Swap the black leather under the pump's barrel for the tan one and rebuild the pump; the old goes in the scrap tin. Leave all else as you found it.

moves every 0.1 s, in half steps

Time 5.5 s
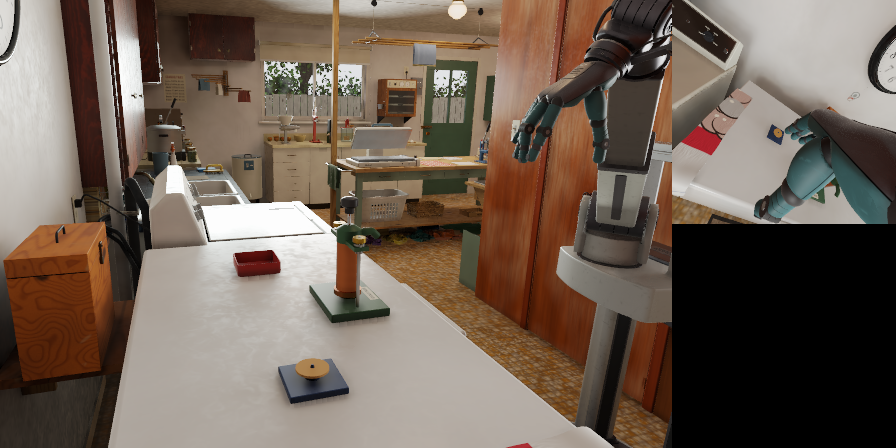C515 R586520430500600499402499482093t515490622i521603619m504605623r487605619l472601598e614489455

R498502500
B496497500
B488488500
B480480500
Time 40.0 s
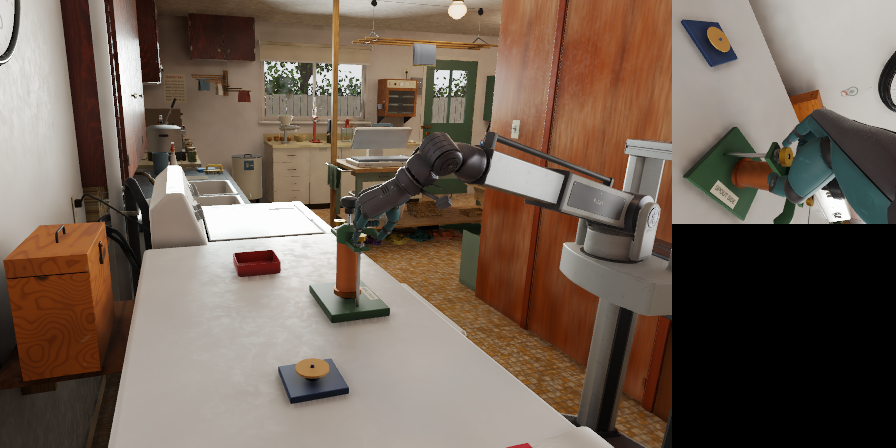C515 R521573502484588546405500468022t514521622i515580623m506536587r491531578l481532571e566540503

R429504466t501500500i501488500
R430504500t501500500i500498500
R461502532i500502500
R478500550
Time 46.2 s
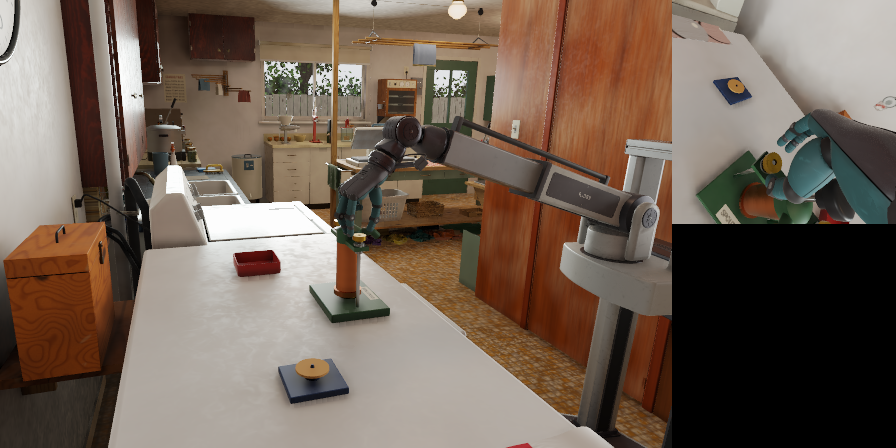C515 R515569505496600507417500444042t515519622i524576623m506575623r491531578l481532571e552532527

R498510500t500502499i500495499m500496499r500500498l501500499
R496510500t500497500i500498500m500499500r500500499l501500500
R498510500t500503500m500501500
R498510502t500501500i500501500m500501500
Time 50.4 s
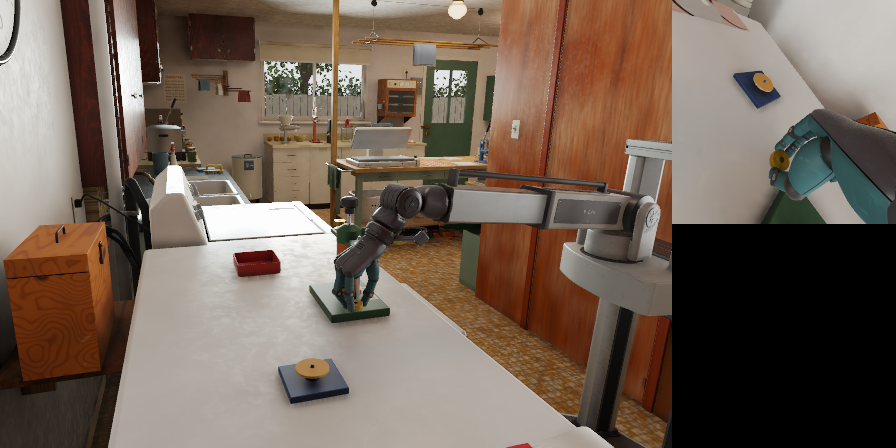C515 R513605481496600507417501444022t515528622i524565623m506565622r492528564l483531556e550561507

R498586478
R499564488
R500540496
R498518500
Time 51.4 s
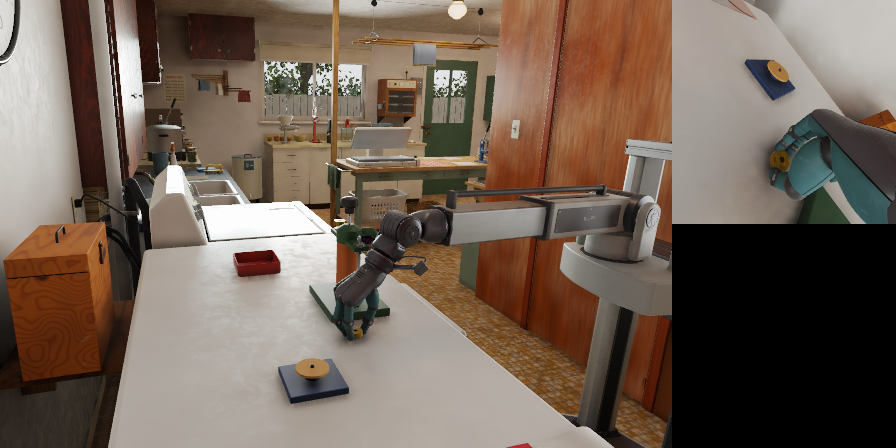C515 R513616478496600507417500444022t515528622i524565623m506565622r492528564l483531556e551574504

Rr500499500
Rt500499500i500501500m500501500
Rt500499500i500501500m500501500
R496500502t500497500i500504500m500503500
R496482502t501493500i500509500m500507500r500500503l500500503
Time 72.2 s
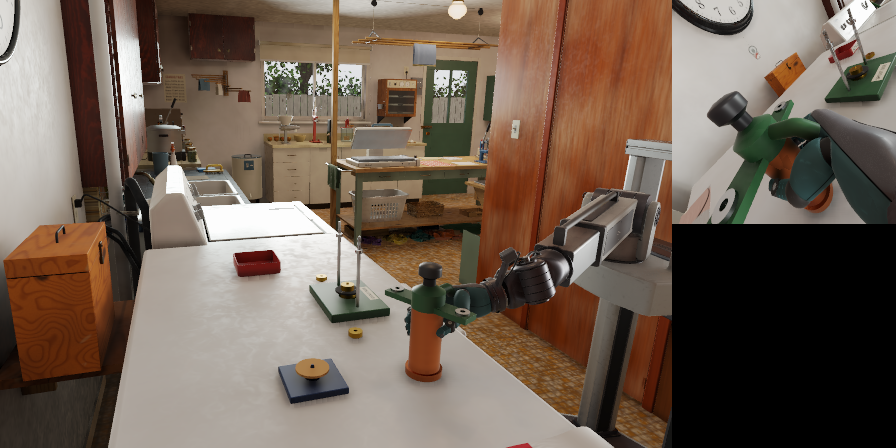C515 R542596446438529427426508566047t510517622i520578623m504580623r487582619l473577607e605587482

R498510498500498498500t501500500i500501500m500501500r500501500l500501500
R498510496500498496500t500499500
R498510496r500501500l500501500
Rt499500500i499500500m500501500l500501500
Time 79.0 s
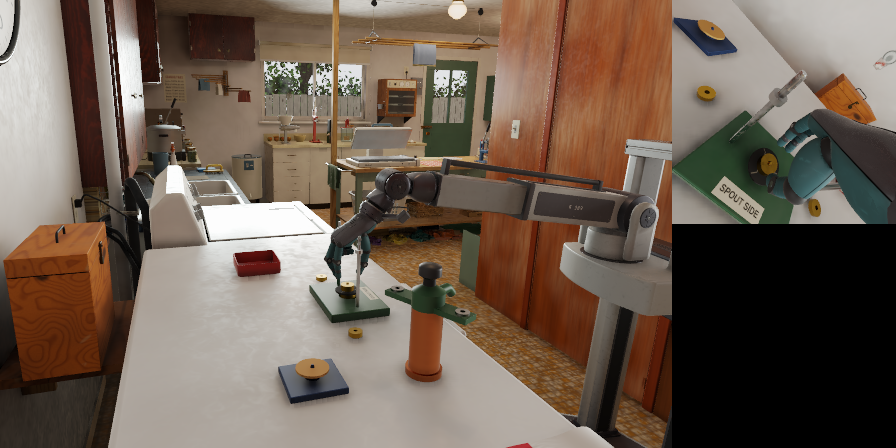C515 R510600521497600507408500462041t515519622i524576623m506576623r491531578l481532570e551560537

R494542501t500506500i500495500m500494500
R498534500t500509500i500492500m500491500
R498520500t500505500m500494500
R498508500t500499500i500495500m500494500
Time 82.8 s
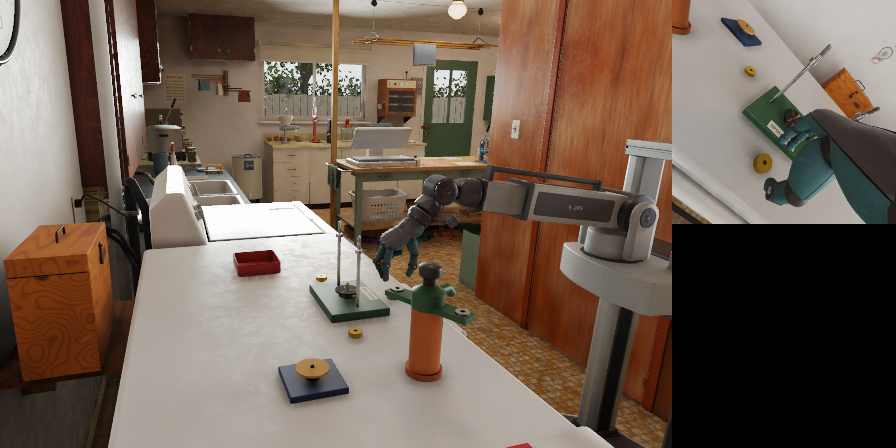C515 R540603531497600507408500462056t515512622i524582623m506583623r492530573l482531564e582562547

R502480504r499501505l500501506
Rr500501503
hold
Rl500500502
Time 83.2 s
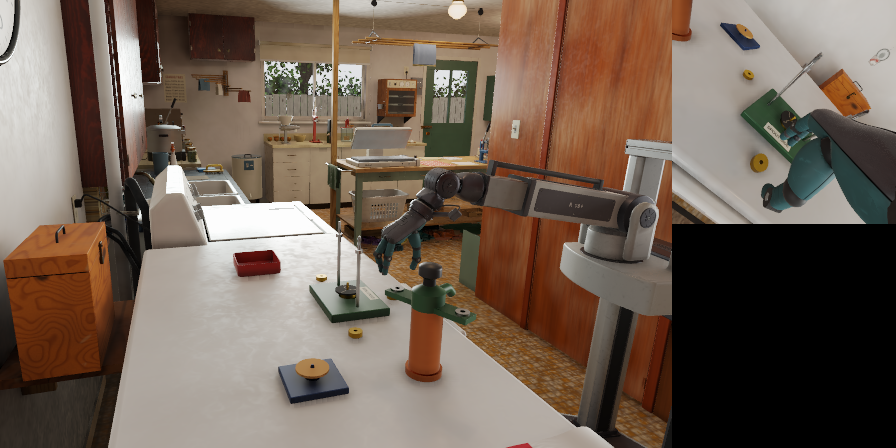C515 R541600531497600507408500462067t515507622i524589623m507588623r491531578l482532569e582560547

B501500500
B509501500
B523504500
R492506499 B539506500
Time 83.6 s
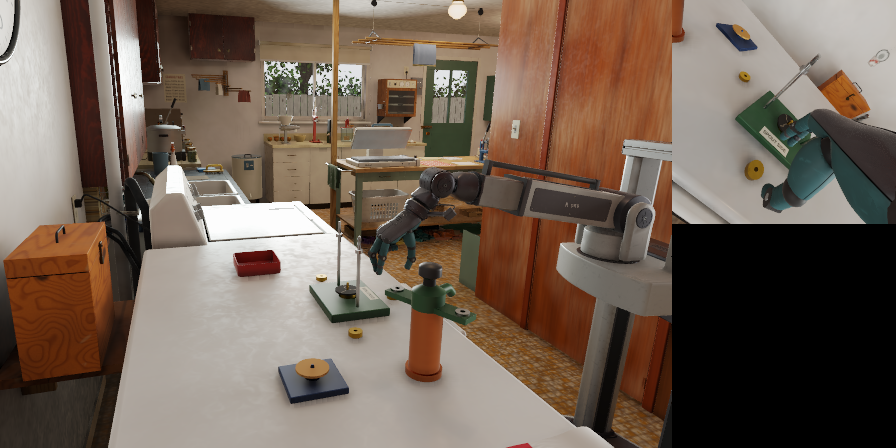C515 R537600530497600507408500462067t515507622i524589623m507588623r492531578l482532571e578560546

B549507500
B552508500
B550508500
B541506500
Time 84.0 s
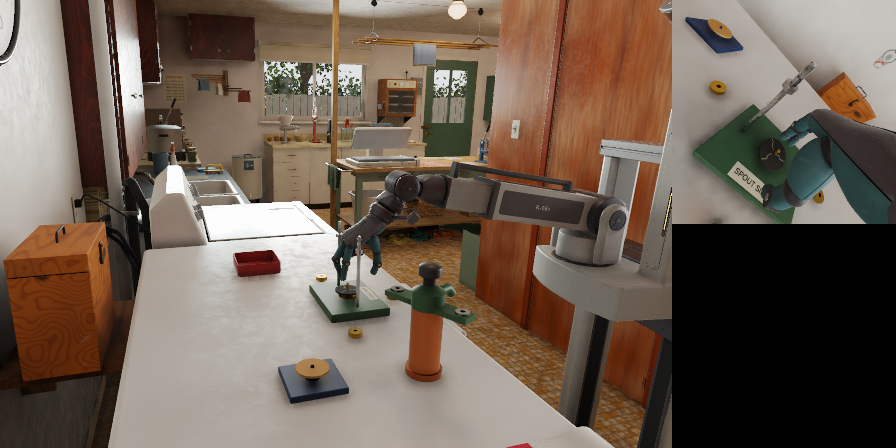C515 R514601522497600507408500462067t515507622i524589623m507588623r492531578l482532571e558560539

B528504500
B512502500
hold
hold
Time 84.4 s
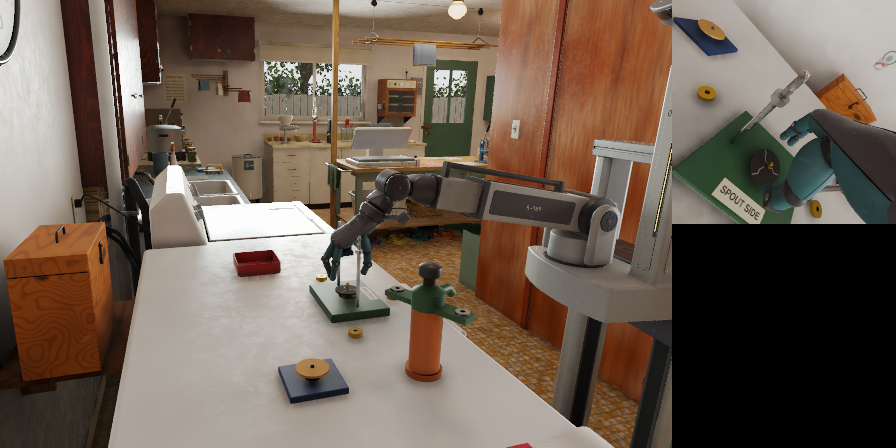C515 R510600520497600507408500462067t515507622i524589623m507588623r492531578l482532571e552559537

hold
hold
hold
hold
hold
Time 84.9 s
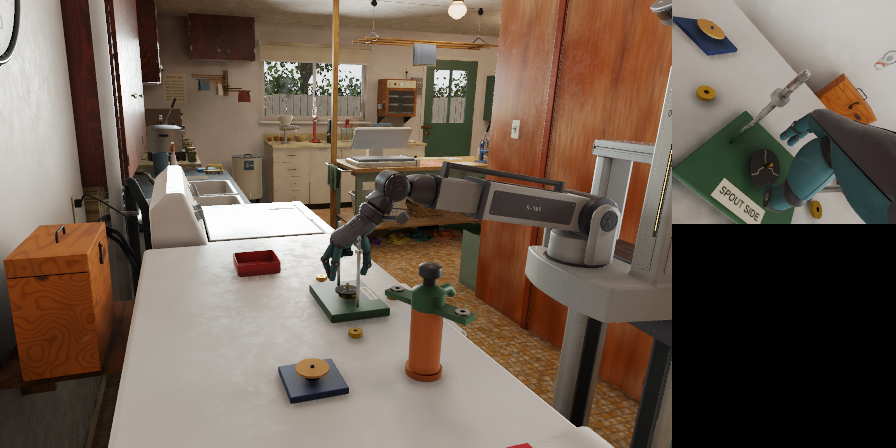C515 R509600520497600507408500462067t515507622i524589623m507588623r492531578l482532571e551560537

R498512504
R496518504
R496514504
R498506502
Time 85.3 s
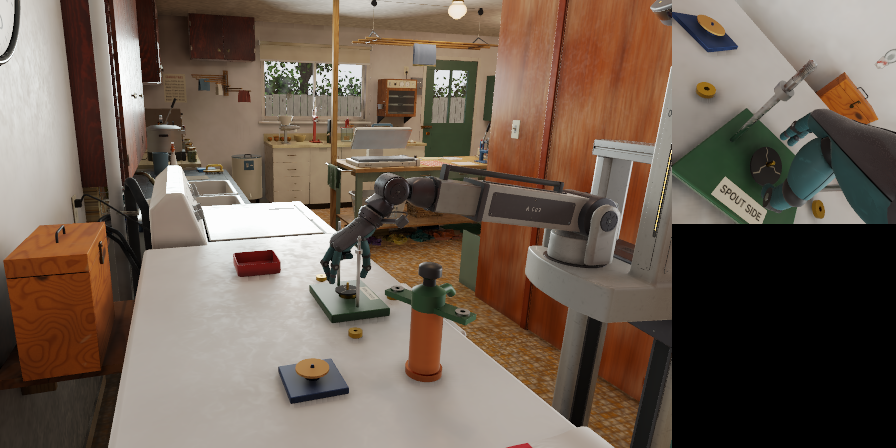C515 R509602521497600507408500462067t515507622i524589623m507588623r492531578l482532571e551561537

hold
hold
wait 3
R498520500
R496536500t500501500i500497500m500498500
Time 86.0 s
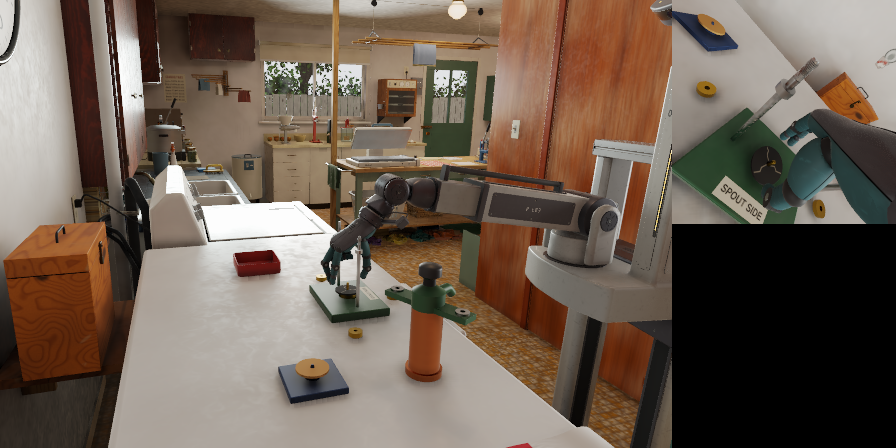C515 R510604521497600507408500462067t515507622i524589623m507588623r492531578l482532571e552563537

R496542500t500505500i500494500m500495500
R498534500t500508500i500491500m500491500
R498522500t500510500i500495500m500495500
Ri500494500m500495500
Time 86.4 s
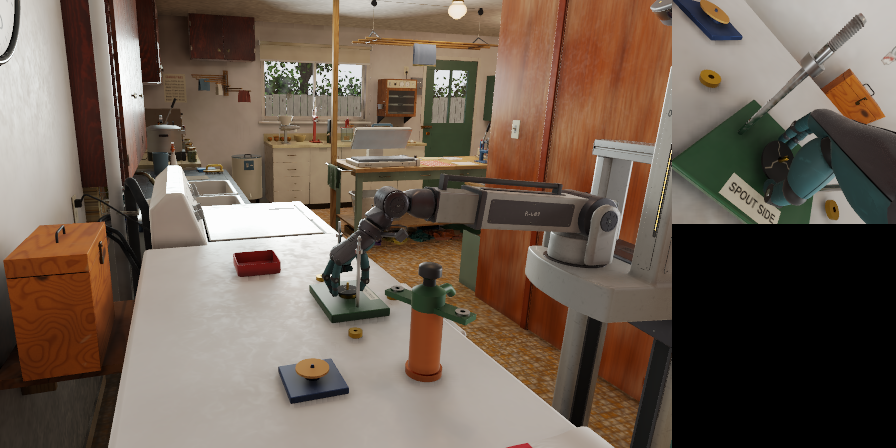C515 R509611521497600507408500462054t515512622i524581623m507581623r492531578l482532571e552568537

Rt500497500i500499500m499500500
Rt500501500i500497500m500498500r500500498l501500499
Rt501508499i499495500m500495499r500499496l501500497
Rt501515498i499491500m500491499l502499496
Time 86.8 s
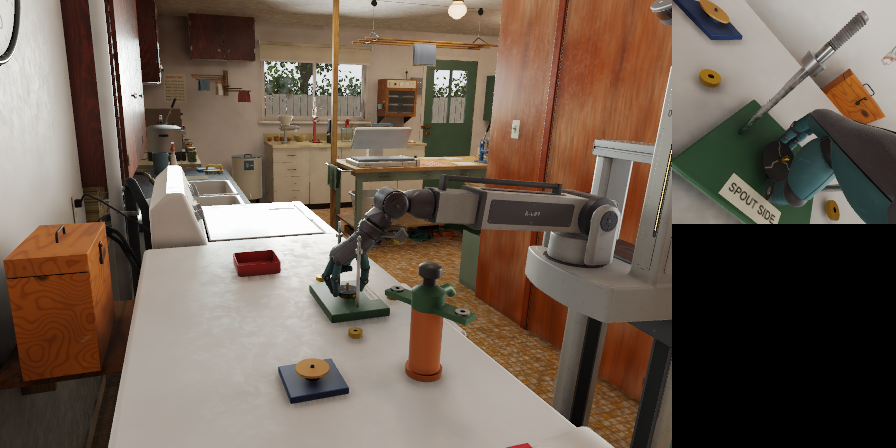C515 R509611521497600507408500462051t515513622i524578623m506579622r492531576l482532568e552568537

R498500502r500499496l502499496
R498486500t501515498i499490499m500491499r500499496l502500496
R498472500i499490499r500499496l501500496
R498466500t501516497r500499496l501499496
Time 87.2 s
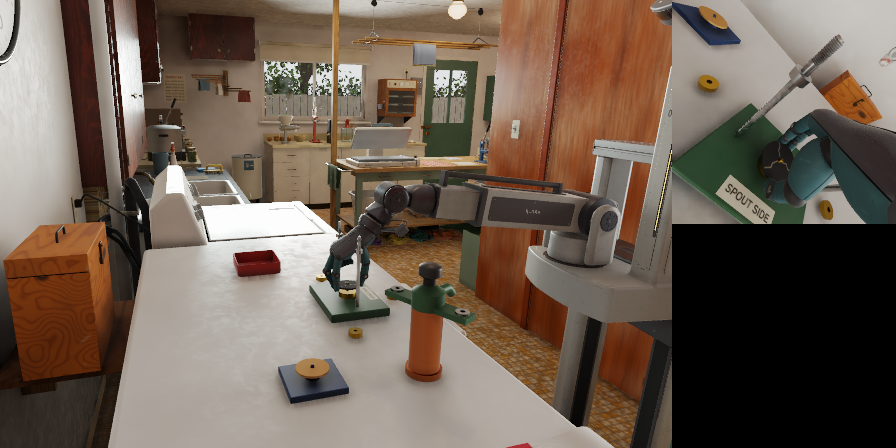C515 R509606521497600507408500462049t515513622i524577623m506577623r492530572l483531563e552565537

R496464500r500499496l501499496
R492464499r500499496l501500496
R485468493498504500500r500499496
R459470488498510500500r500499496
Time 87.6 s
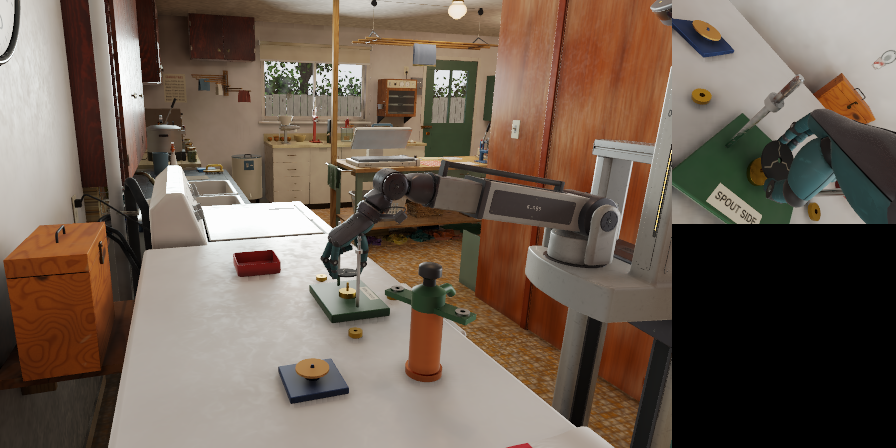C515 R507598519497600507407500464049t515514622i524577623m506577623r492528568l484531559e550559536

R432474486500516500500r500500496l500500498
R412482506500524500500
R406492532500530500500
R411502556500532500500r500500497
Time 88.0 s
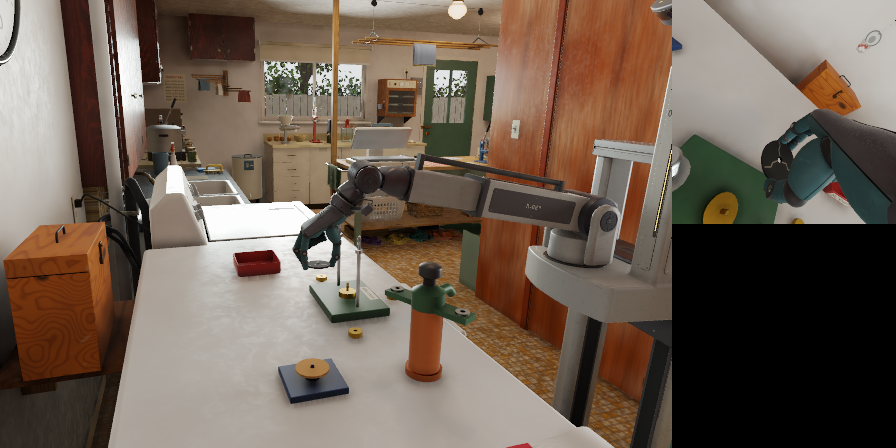C515 R492595521499600507402500478049t515514622i524577623m506577623r492528565l483530557e535555533

R418508570500532500500
R425512579500532502500
R431516582502532502500
R435516584502530500500
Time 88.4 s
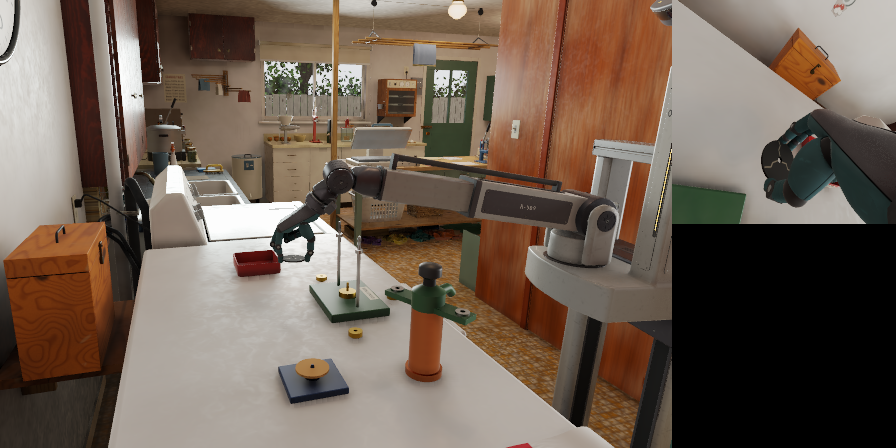C515 R474597539501600507400501505049t515514622i524577623m506577623r492528564l483530556e520556540

R435516588502528500500
R437518588500526502500
R439520586500526502500
R439520588502524500500
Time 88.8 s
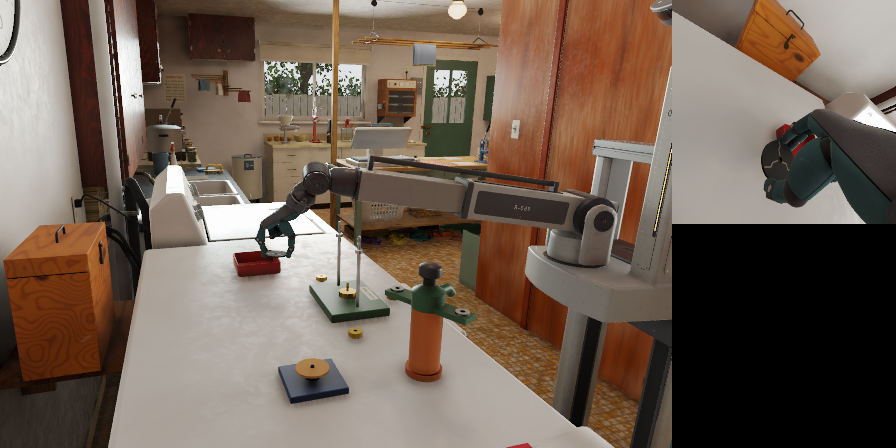C515 R461600557502600507403501524049t515514622i524577623m506577623r492528564l483530556e507559551

R437518586502524500500
R435520584500522500500
R439522578500518502500
R449524559502514502500
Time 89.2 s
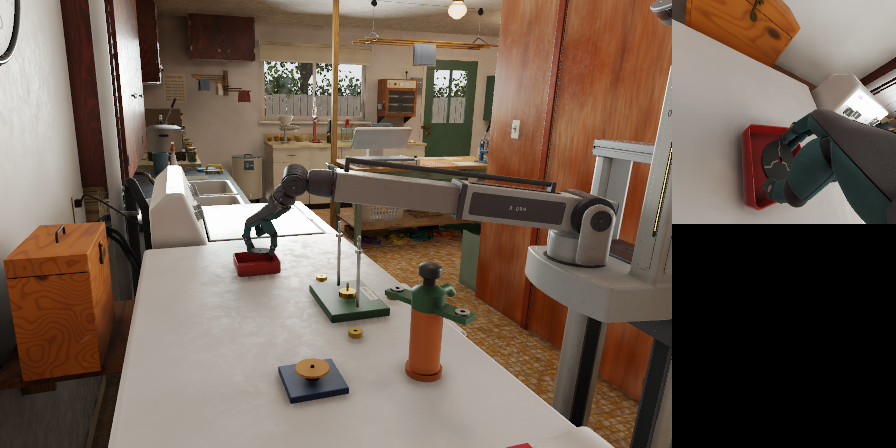C515 R449604574503600506407501538049t515514622i524577623m506577623r492528564l483530556e493562563

R461522538502512500500
R477514518
R491506507
hold
hold
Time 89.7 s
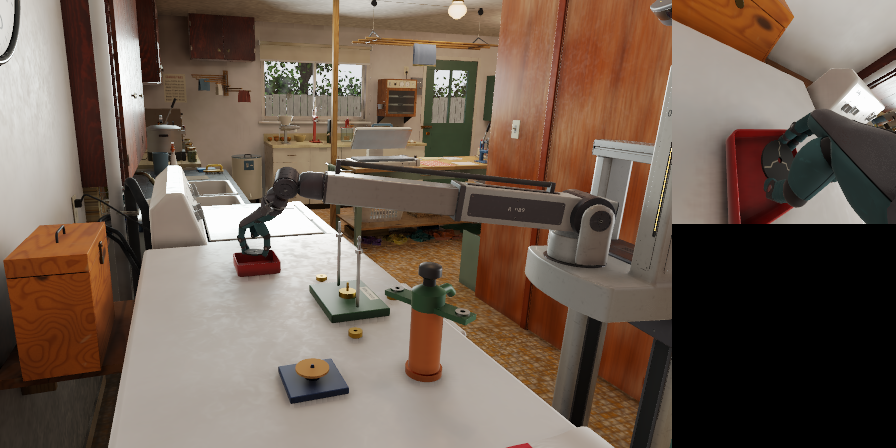C515 R445606578504600507409500542049t515514622i524577623m506577623r492528564l483530556e488565566

R498504500
Rt500516497
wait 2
R501522506
R503540510
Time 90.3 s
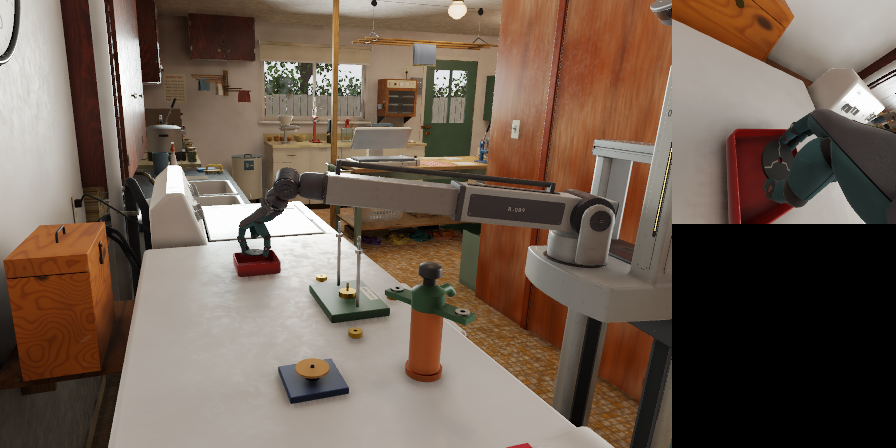C515 R445607578504600507409500541049t514514622i524577623m506577623r492528564l483530556e488566566

R501548508
R498544502
R498528500
R498514500
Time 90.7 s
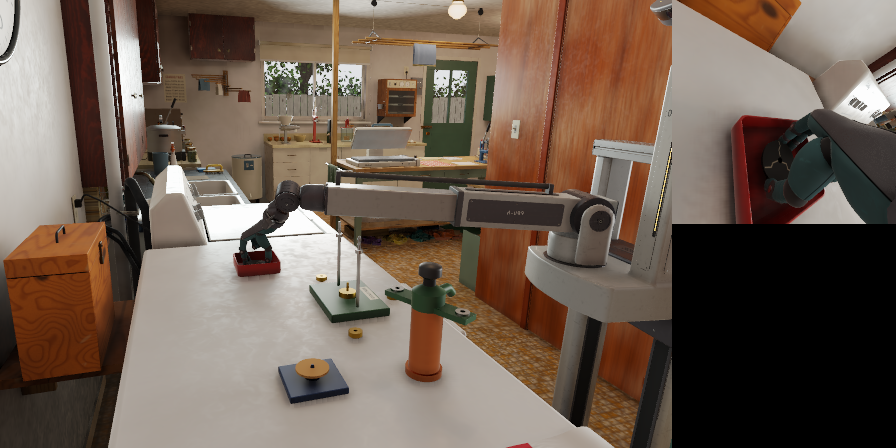C515 R445615579504600507409500541049t514514622i524577623m506577623r492528564l483530556e489573567

R498504500
hold
Rt501512498i500493499m500494498
Rt500504500i500498500m500498500r500500499
Rt500499500i500501500m500501500r500500501
Rr499500500
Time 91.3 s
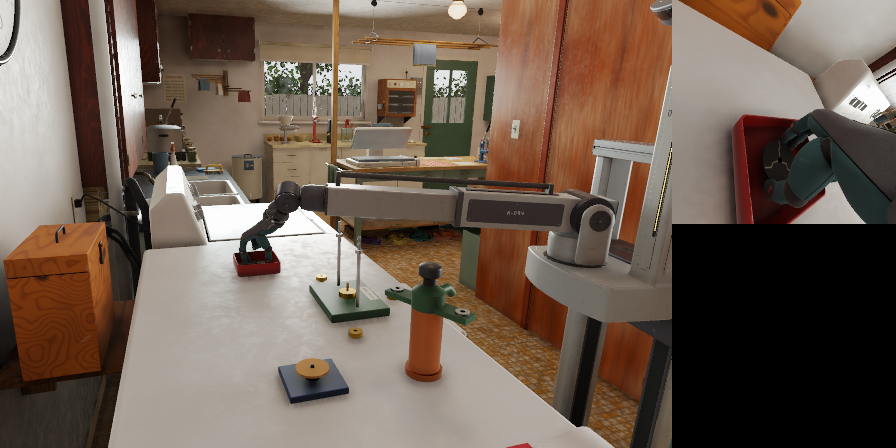C515 R445615579504600507409500541051t514513622i524578623m506579623r492528564l483530556e489573567

R498504500500498500500t500499500m500501500r500500499
Ri500501500r500500499
R498500500t500497500i500503500m500503500
R498484500t500493500i499509500m500507500r500500503l500500502
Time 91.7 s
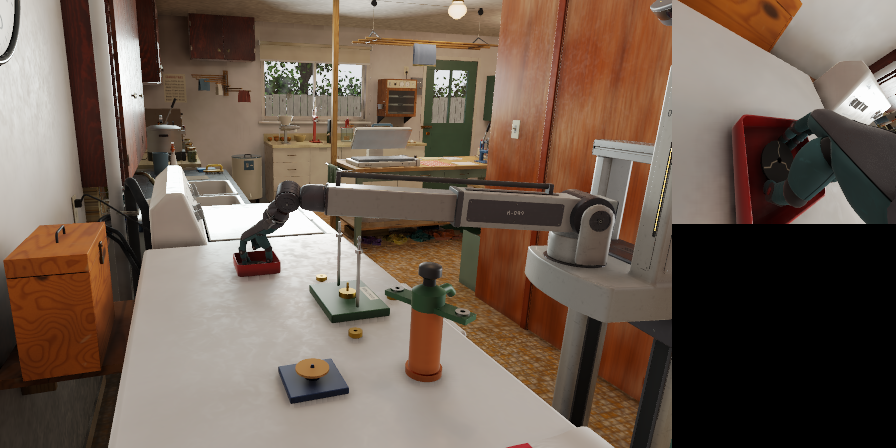C515 R445615579503600507409500541056t514510622i524581623m506581623r492528565l483530556e489573567

R498466500t500498500i500504500m500503500l500500508
R498458500t501498500i500504500m500504500r499502509l500500507
R498458496t501498500i500503500m500504500l499502510
R506468477500492500500t501498500r499501505
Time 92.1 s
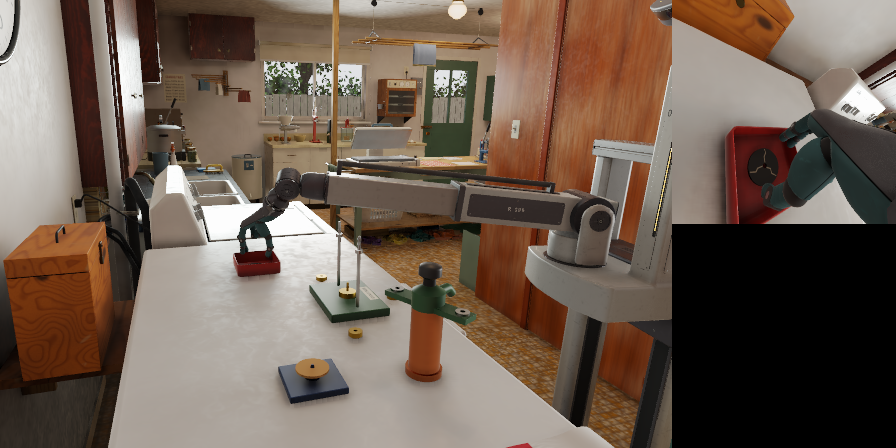C515 R446605578503600507408500540066t515506622i524587623m506587623r492530574l482531566e489565567

R514480453500484500500t500499500r500501503
R524488426500480500500r500501503l500501503
R530494407500478500500
R533500397500478500500
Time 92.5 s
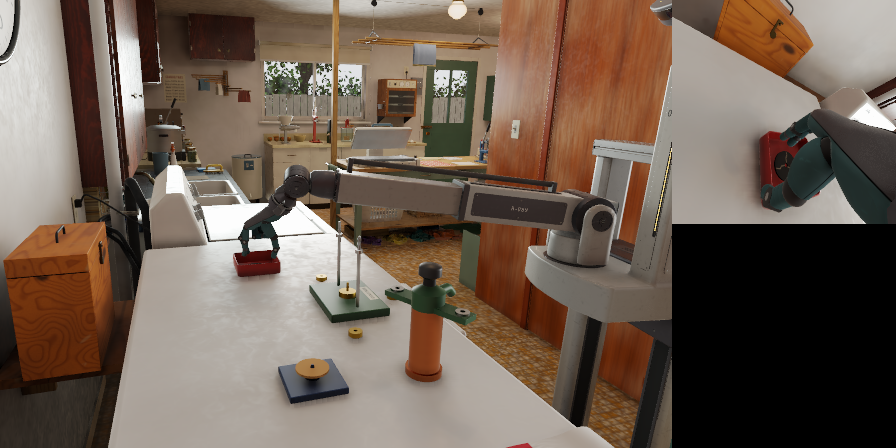C515 R451603564502600508404500528068t515506622i524588623m506588623r492531577l482532569e495562557

R531504397498478500500l500500502
R531504399498478500500
R531504399500478498500
R531506399500480498500
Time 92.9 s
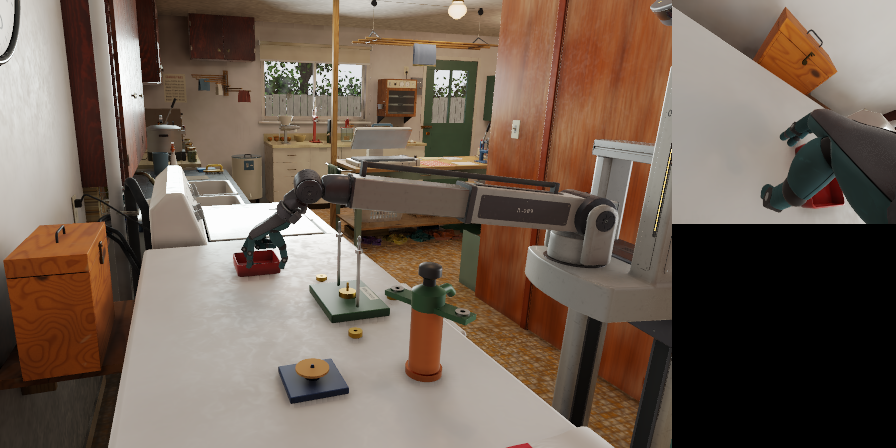C515 R459603539501600508401500510068t515506622i524588623m506588623r492531578l482532570e503562542

R531506399498480500500
R533506397498478500500
R533504401500480498500
R531504399500480498500
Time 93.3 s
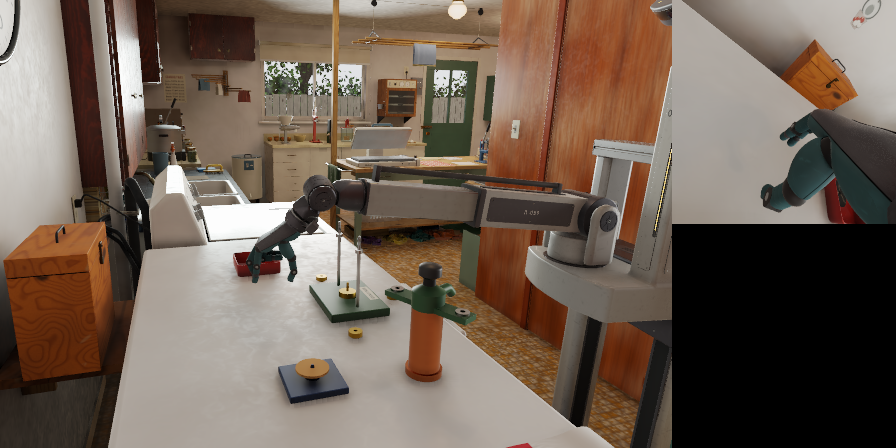C515 R466603517500600508400500495068t515506622i524588623m506588623r492531578l482532570e510562526

R531502399498480500500
R533502397498478500500
R533502399498478500500
R531502399498478500500
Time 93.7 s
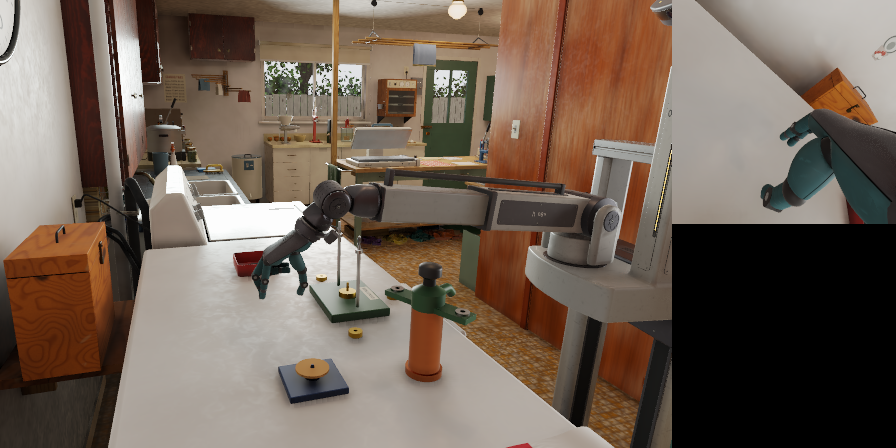C515 R474603495498600508402499479068t515506622i524588623m506588623r492531578l482532570e516562511

R531502399500480500500
R531500401500480498500
R533500399498478498500
R531500399498478500500
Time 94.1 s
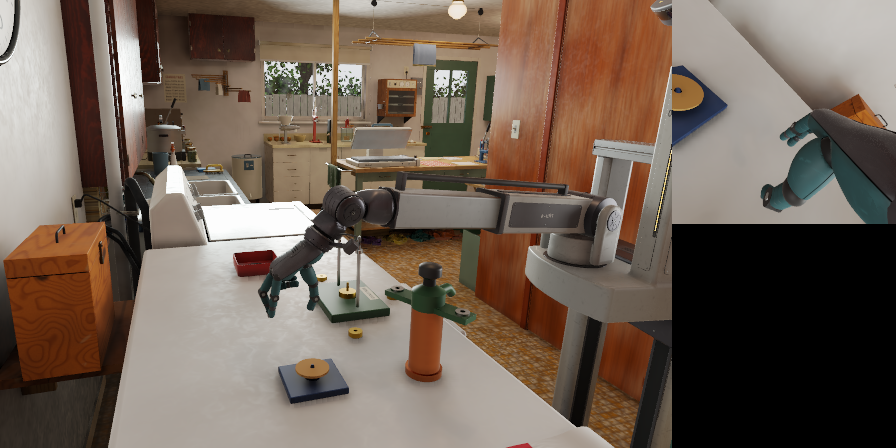C515 R481603473497600507407500464068t515506622i524588623m506588623r492531578l482532570e521562496

R531500399500478500500
R531500401500480498500
R533500399498478498500
R531502401498478500500
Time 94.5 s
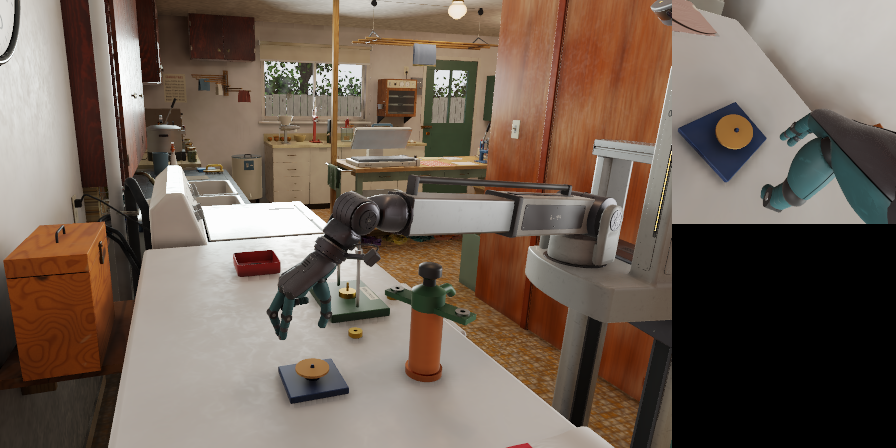C515 R488602451496600507414500450068t515506622i524588623m506588623r492531578l482532570e525561480

R532504403498478500500
R525510421500480500500
R517514444498482500500
R508510473
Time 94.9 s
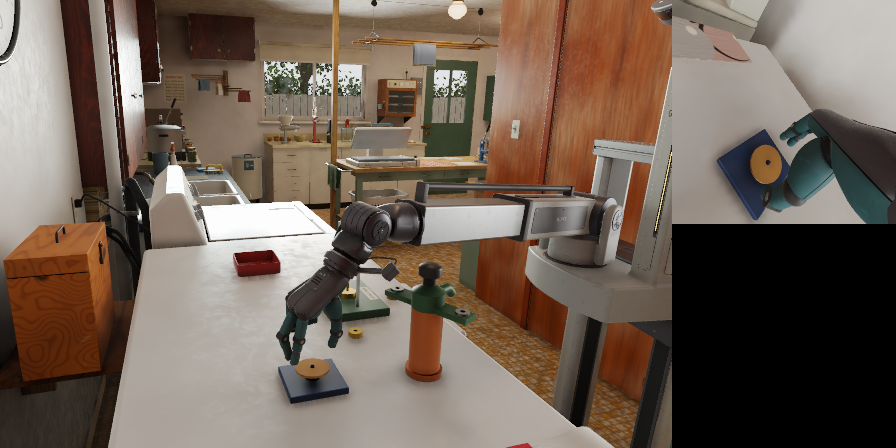C515 R493604436494600506421500438068t515506622i524588623m506588623r492531578l482532570e528562467

hold
hold
hold
hold
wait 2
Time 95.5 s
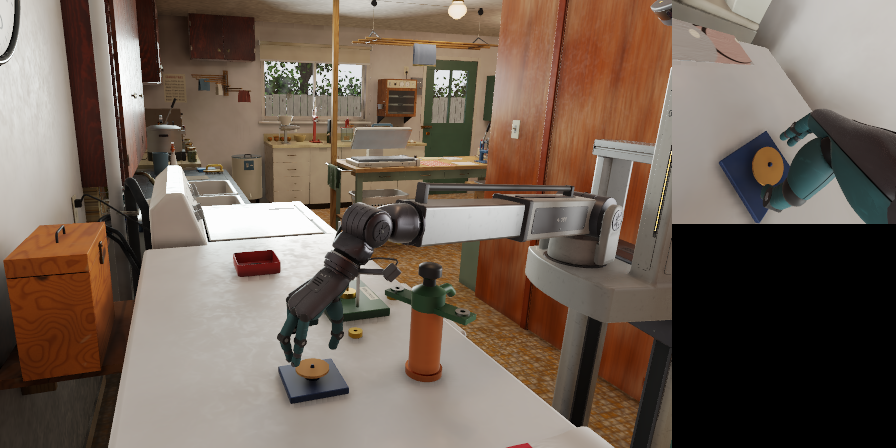C515 R493604436495600506421499438068t515506622i524588623m506588623r492531578l482532570e528563467

R496520502502498498500
R494536503t500502500i500501500m500498500
R494540503t500506500i500497500m500495500
R496534502t500509500i500494500m500492500
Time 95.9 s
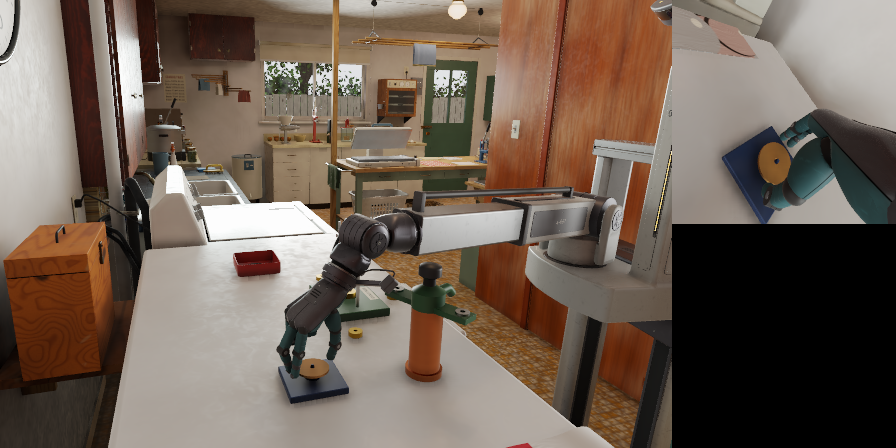C515 R493609436495600506422500438065t515508622i524588623m506586623r492531578l482532570e527567467

R496522500t500510500i500490500m500495500
Ri500496500m500495500
Rt500502500i500496500m500495500
Rt500496499i500499500m500498499
Rt500503499i500497500m500496499r500500498l501500499
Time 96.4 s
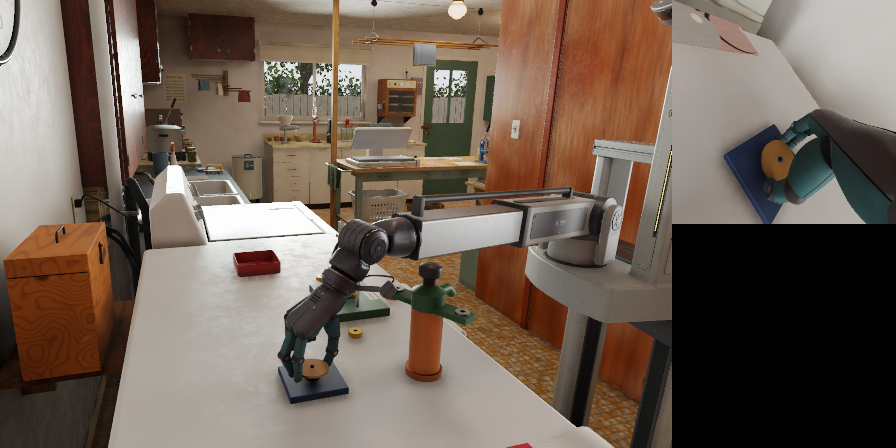C515 R493612436495600506422500438052t515513623i524580623m506580623r492531578l482532570e527569467

Rt501511498i500494500m500494499r500499496l502499496
R498500502t501514498i499494500m500494499
R498486502t501513498i499491500m500491499r500499496l502499496
R498472500t500514497i499491499r500499496l502500496
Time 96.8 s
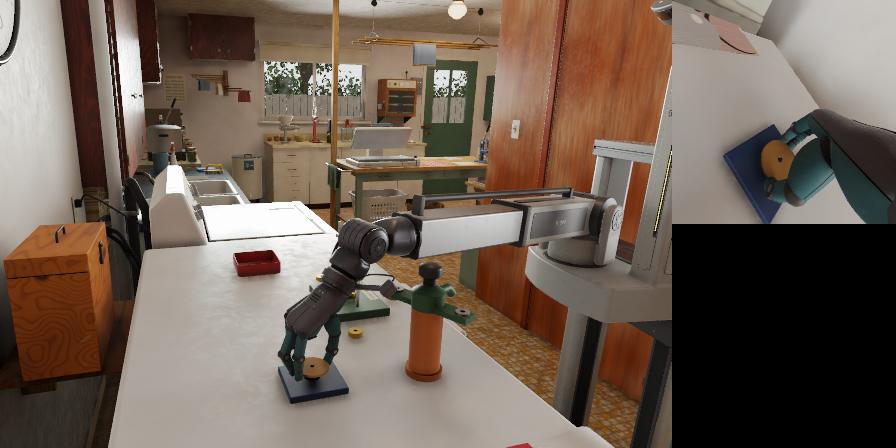C515 R493610436495600506422500438049t516515622i523579623m506579623r492530574l483531566e527568467

R498464502m500491498r500499496l501500496
R499466508t500515497r500499496l501499496
R497470534r500499496l501499496
R496474565t501514498r500499496
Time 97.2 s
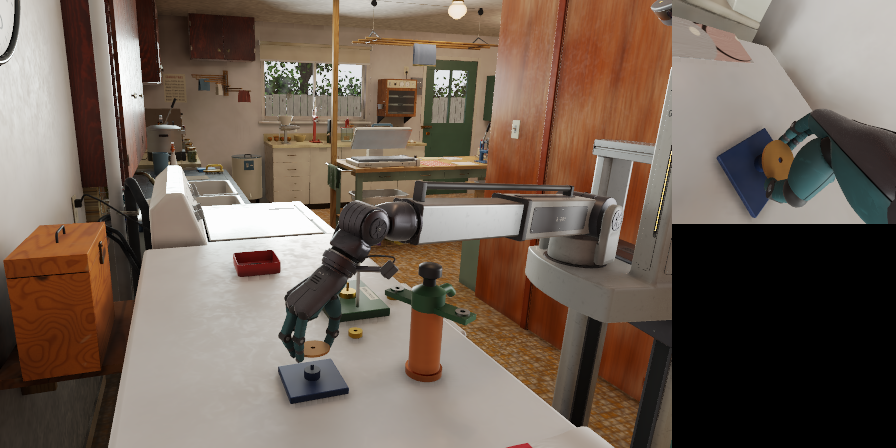C515 R493603437495600506422500438049t515514622i523578623m506578623r492529571l484530562e527561470

R494480589500502498500r500499496l500500498
R491486599r500499496
R487490604500502500500
R485492606500502500500t501515497r500500497l500501499
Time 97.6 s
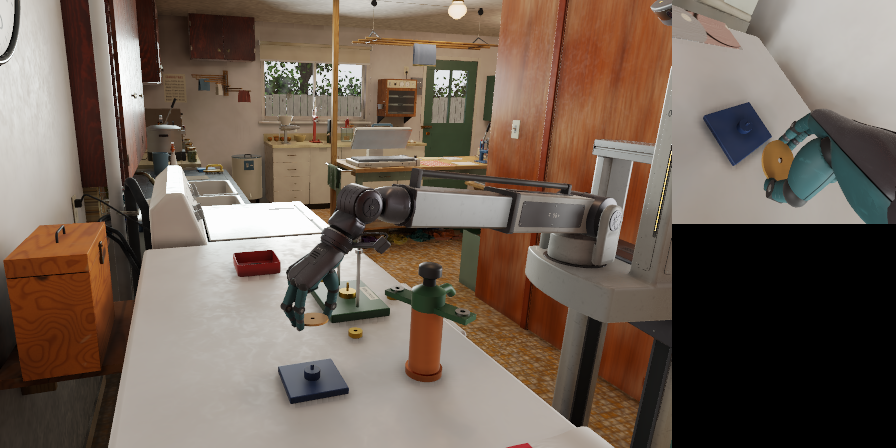C515 R492599456496600506421500438049t515514622i523578623m506578623r492528567l483530559e527558488

R485494604500504500500
R487494606502506500500
R491494607502506500500
R497496605500508498500r500501498l501500500
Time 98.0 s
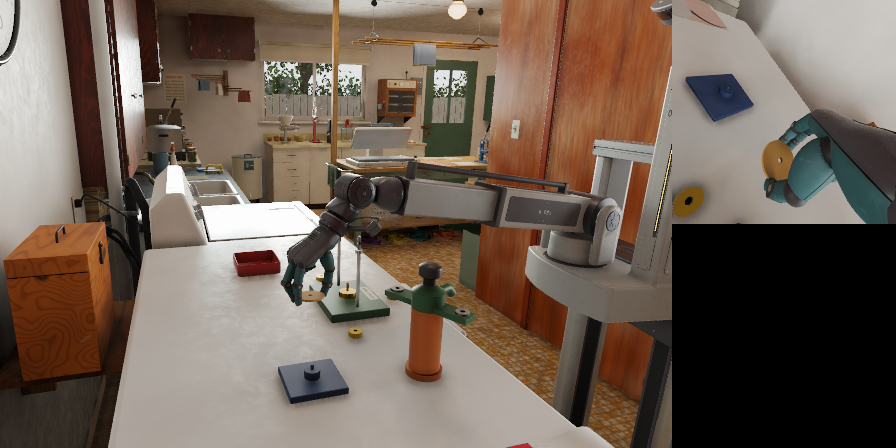C515 R489597479495600507419500441049t515514622i523578623m506578623r492528565l483531557e527557507

R509498606500510498500
R521500601502512500500
R535502597502514500500
R546508594502516500500
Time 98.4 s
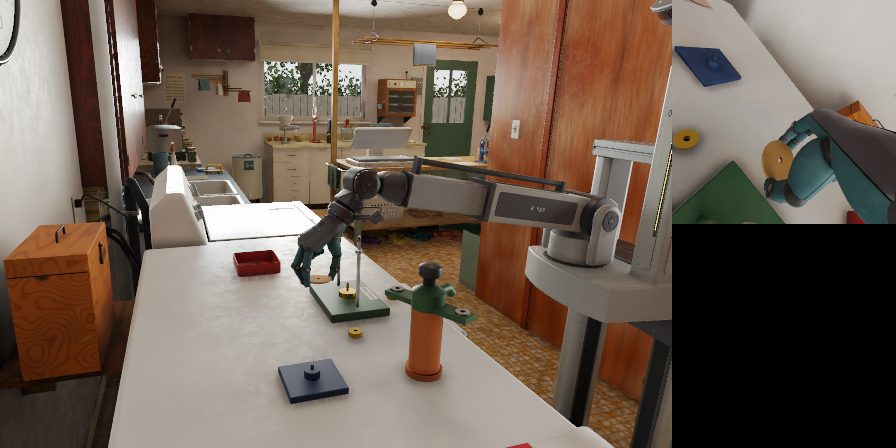C515 R494596503496600507414500449049t515514622i523578623m506578623r493529564l483531557e534556524

R556516585500516500500
R561522575500516500500
R551526554502514498500
R535528533502510498500
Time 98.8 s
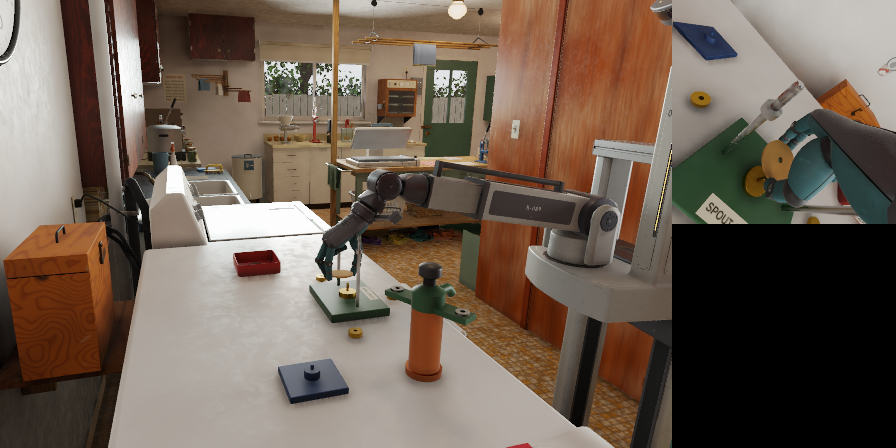C515 R505600518496600507409500458049t515514622i523578623m506578623r493529564l483531557e548560536

R518520517
hold
hold
hold
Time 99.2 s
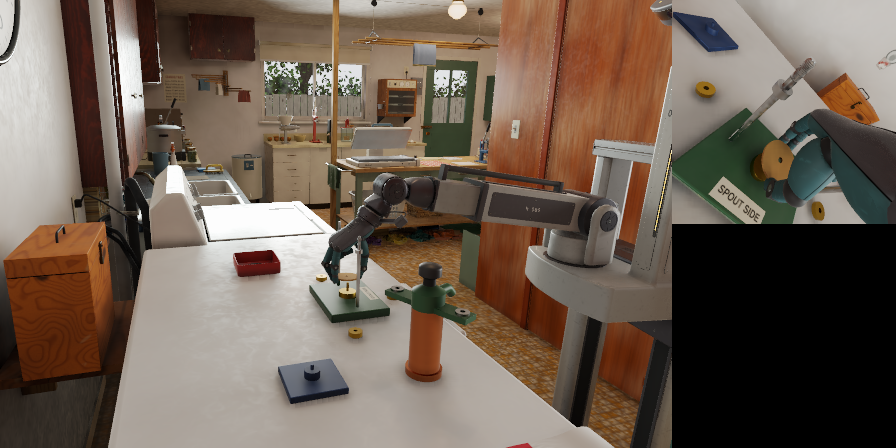C515 R509603521497600507408500461049t515514622i523578623m506578623r493529564l483531557e551561537

hold
Rt500514498i500493500r499500498
hold
Rt500515497
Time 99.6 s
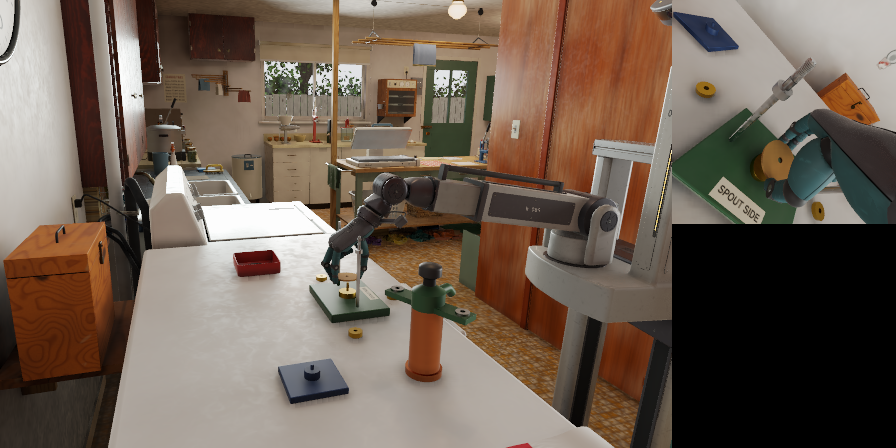C515 R509602521497600507408501461049t515514622i524578623m507578623r492528564l483531557e550561537

hold
hold
R500508500508500501500
R502514498512500501500
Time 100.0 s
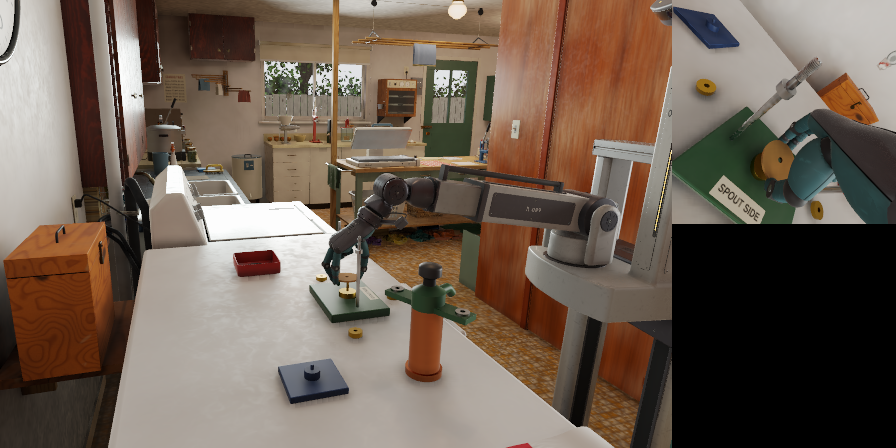C515 R509603521497600510408501461049t515514622i524578623m507578623r492528564l483531557e551562536

R502522498510500501500
R498528500506500499500
R498534502
R498534502
